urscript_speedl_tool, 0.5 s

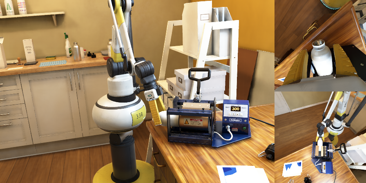R 82 506 1199, 26 96 -9, 33 0 94, 90. Camera 574, -2 28 96, 100 7 0

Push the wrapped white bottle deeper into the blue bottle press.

speedl(in_tool([0.067, -0.002, -0.009, 0.00, -0.24, 0.02]), a=5)
rq_move(48)
